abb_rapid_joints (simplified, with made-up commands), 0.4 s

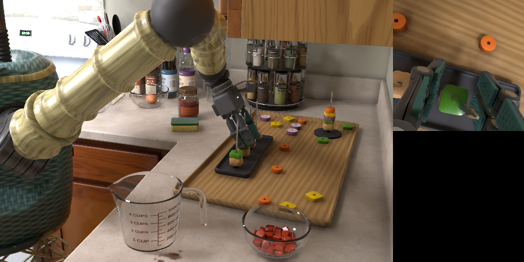R joints 140 36 46 123 91 76 117, 670 -205 995, 36 -34 -87, -68 -74 1, 43. Torso joints 521. Base. Camera 76 -1314 1490, 34 87 -36, 93 -37 0
MoveAbsJ [140.4,36.4,46.2,123.4,91.0,76.2,116.9], v10, fine, tool0;
g_MoveTo 43.4;
Set_torso [521.2];
Set_base [0.0,0.0,0.0];

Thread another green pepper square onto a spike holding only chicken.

MoveAbsJ [141.4,36.5,46.7,122.9,92.3,76.8,115.8], v10, fine, tool0;
g_MoveTo 43.3;
Set_base [0.3,0.0,0.0];
